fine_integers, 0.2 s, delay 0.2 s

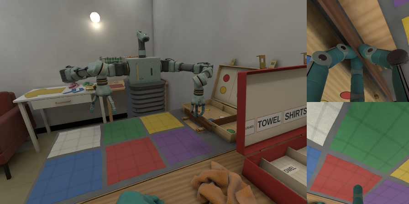R 406 -357 166, 0 0 -100, 0 100 0, 142, tips 0 -82 147, 71 41 147, -71 41 147. L 543 203 66, 0 0 -100, 0 -100 0, 0, tips 0 9 146, 5 -4 145, -5 -4 145. Base. Camera 1243 -359 484, -88 32 -34, 35 93 -3
40594,-35664,16645,-11,-31392,-14,14210,0,-8182,14668,7068,4080,14675,-7069,4079,14675,54311,20342,6587,31388,32,-11,0,0,946,14595,514,-448,14502,-481,-443,14544,0,0,0

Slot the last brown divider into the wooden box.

40583,-35672,16649,-12,-31393,-14,14210,0,-8180,14669,7067,4080,14675,-7068,4078,14675,54047,20779,12871,31387,921,0,2890,0,-1578,12893,-2233,1318,11985,2282,1326,11929,7,3,0
